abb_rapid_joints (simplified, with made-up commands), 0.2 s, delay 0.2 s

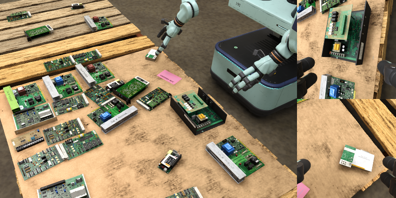R joints 68 100 65 119 69 -125 44, 554 -362 128, 35 -42 -84, -62 -78 13, 126, tips 0 -75 177, 15 73 178, -15 73 179. L joints 6 50 -18 141 -12 -53 26, 493 228 202, 53 -25 -81, -85 -20 -49, 109, tips 0 66 177, 15 -65 178, -15 -65 179. Torso joints 117. Camera 1312 859 980, -36 -65 -67, -88 48 1
T_ROB_R: MoveAbsJ [68.2,100.2,65.5,118.8,69.4,-124.8,44.1], v10, fine, tool0;
T_ROB_R: g_MoveTo 125.6;
T_ROB_R: Set_thumb [0.0,-75.1,177.0];
T_ROB_R: Set_index [15.2,73.1,178.5];
T_ROB_R: Set_middle [-15.2,72.9,178.7];
T_ROB_L: MoveAbsJ [6.2,50.3,-17.7,140.6,-12.3,-53.2,26.4], v10, fine, tool0;
T_ROB_L: g_MoveTo 109.0;
T_ROB_L: Set_thumb [0.0,66.4,177.1];
T_ROB_L: Set_index [15.2,-65.1,178.2];
T_ROB_L: Set_middle [-15.2,-65.1,178.5];
Set_torso [117.3];

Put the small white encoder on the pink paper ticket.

T_ROB_R: MoveAbsJ [73.8,100.0,68.3,113.1,65.4,-114.6,38.3], v200, fine, tool0;
T_ROB_R: g_MoveTo 126.5;
T_ROB_R: Set_thumb [0.0,-75.1,176.8];
T_ROB_R: Set_index [15.2,72.8,178.4];
T_ROB_R: Set_middle [-15.2,72.6,178.6];
T_ROB_L: MoveAbsJ [6.2,50.2,-17.7,140.6,-12.4,-53.2,26.4], v10, fine, tool0;
T_ROB_L: g_MoveTo 109.6;
T_ROB_L: Set_thumb [0.0,66.5,177.0];
T_ROB_L: Set_index [15.2,-65.2,178.2];
